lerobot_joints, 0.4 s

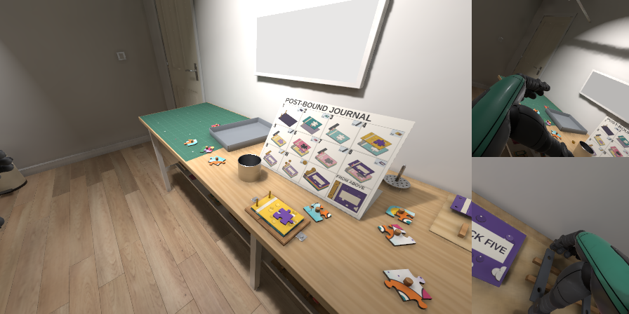R joints 95 70 -91 47 74 -49 35, 567 -713 27, -1 1 -100, 64 -77 -1, 96, tips 15 -9 124, 21 102 125, 4 103 125, -13 103 122, -28 102 104. L joints -10 12 70 140 104 -56 26, 364 393 286, 69 -71 -14, -69 -60 -41, 96, tips 15 12 123, 21 -106 124, 4 -106 125, -13 -107 122, -28 -104 102. Torso joints 151. Base. Head 8 17. Camera 206 12 451, 85 13 -52, 13 -99 -3
{"right_j1.pos": 94.7, "right_j2.pos": 70.2, "right_j3.pos": -90.9, "right_j4.pos": 46.6, "right_j5.pos": 74.2, "right_j6.pos": -48.9, "right_j7.pos": 35.4, "right_grip.pos": 100, "right_thumb_x.pos": 14.8, "right_thumb_y.pos": -9.1, "right_thumb_z.pos": 124.0, "right_index_x.pos": 21.0, "right_index_y.pos": 102.1, "right_index_z.pos": 125.1, "right_middle_x.pos": 3.8, "right_middle_y.pos": 102.6, "right_middle_z.pos": 125.1, "right_ring_x.pos": -12.6, "right_ring_y.pos": 102.8, "right_ring_z.pos": 121.8, "right_little_x.pos": -27.9, "right_little_y.pos": 101.5, "right_little_z.pos": 103.9, "left_j1.pos": -10.0, "left_j2.pos": 12.4, "left_j3.pos": 70.4, "left_j4.pos": 140.5, "left_j5.pos": 104.1, "left_j6.pos": -56.5, "left_j7.pos": 26.3, "left_grip.pos": 100, "left_thumb_x.pos": 15.0, "left_thumb_y.pos": 12.0, "left_thumb_z.pos": 123.1, "left_index_x.pos": 21.1, "left_index_y.pos": -105.6, "left_index_z.pos": 124.2, "left_middle_x.pos": 4.0, "left_middle_y.pos": -106.2, "left_middle_z.pos": 125.3, "left_ring_x.pos": -12.6, "left_ring_y.pos": -106.9, "left_ring_z.pos": 121.5, "left_little_x.pos": -28.1, "left_little_y.pos": -104.4, "left_little_z.pos": 102.2, "t1.pos": 150.6, "forward.pos": 0.0, "left.pos": 0.0, "turn_left.pos": 0.0, "pan.pos": 7.7, "tilt.pos": 16.9}

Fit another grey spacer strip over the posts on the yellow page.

{"right_j1.pos": 94.7, "right_j2.pos": 70.2, "right_j3.pos": -90.9, "right_j4.pos": 46.8, "right_j5.pos": 74.0, "right_j6.pos": -48.8, "right_j7.pos": 35.7, "right_grip.pos": 83, "right_thumb_x.pos": 14.8, "right_thumb_y.pos": 1.9, "right_thumb_z.pos": 124.0, "right_index_x.pos": 21.0, "right_index_y.pos": 96.1, "right_index_z.pos": 125.1, "right_middle_x.pos": 3.8, "right_middle_y.pos": 91.6, "right_middle_z.pos": 125.1, "right_ring_x.pos": -12.6, "right_ring_y.pos": 92.8, "right_ring_z.pos": 121.8, "right_little_x.pos": -27.9, "right_little_y.pos": 93.5, "right_little_z.pos": 107.9, "left_j1.pos": -10.0, "left_j2.pos": 12.4, "left_j3.pos": 70.4, "left_j4.pos": 140.5, "left_j5.pos": 104.1, "left_j6.pos": -56.5, "left_j7.pos": 26.3, "left_grip.pos": 100, "left_thumb_x.pos": 15.0, "left_thumb_y.pos": 11.9, "left_thumb_z.pos": 123.1, "left_index_x.pos": 21.1, "left_index_y.pos": -105.6, "left_index_z.pos": 124.2, "left_middle_x.pos": 4.0, "left_middle_y.pos": -106.2, "left_middle_z.pos": 125.3, "left_ring_x.pos": -12.6, "left_ring_y.pos": -106.9, "left_ring_z.pos": 121.5, "left_little_x.pos": -28.1, "left_little_y.pos": -104.4, "left_little_z.pos": 102.2, "t1.pos": 150.7, "forward.pos": 0.1, "left.pos": 0.0, "turn_left.pos": 0.0, "pan.pos": 7.7, "tilt.pos": 16.9}
